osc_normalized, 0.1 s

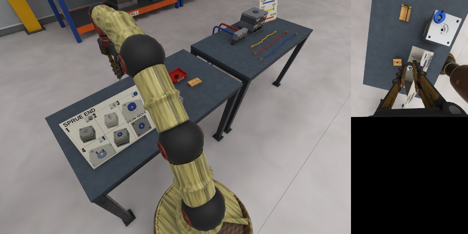R 739 -219 353, 1 0 -100, -98 -21 -1, 18. Camera 31 133 909, 41 -46 -79, -75 -66 0

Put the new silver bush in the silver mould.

[-0.096, -0.109, -0.005, -0.006, 0.005, -0.044, 0.84]
